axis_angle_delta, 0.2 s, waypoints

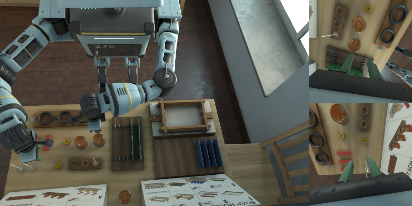R 603 -326 963, 0 0 -100, 98 19 0, 42. L 496 -91 960, 0 0 -100, -100 -8 0, 42. Base. Camera 870 29 1914, -44 14 -88, 10 99 11

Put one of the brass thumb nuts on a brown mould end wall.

right position: 0.0 0.0 0.0; rotation: 0.59 0.80 -0.09 0.4
left position: 0.0 0.0 0.0
base: 0.3 -3.4 0.0
